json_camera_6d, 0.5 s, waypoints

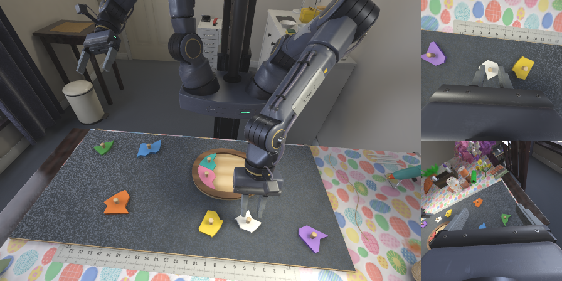R -374 -230 638, -17 96 -23, -92 -7 39, 110. L 107 187 526, -5 91 41, -100 -7 3, 30. Base. Camera 593, 3 -71 -71
{"right": {"position": [-0.374, -0.230, 0.638], "rotation": [-0.355, -0.282, -0.891, -0.919, -0.071, 0.388], "gripper": 0.110}, "left": {"position": [0.107, 0.187, 0.526], "rotation": [-0.051, 0.409, -0.911, -0.998, -0.065, 0.027], "gripper": 0.030}, "base": [0.000, 0.000, 0.000]}

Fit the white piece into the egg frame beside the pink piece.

{"right": {"position": [-0.374, -0.230, 0.638], "rotation": [-0.355, -0.282, -0.891, -0.919, -0.071, 0.388], "gripper": 0.110}, "left": {"position": [0.108, 0.222, 0.568], "rotation": [-0.051, 0.409, -0.911, -0.998, -0.065, 0.027], "gripper": 0.030}, "base": [0.000, 0.000, 0.000]}
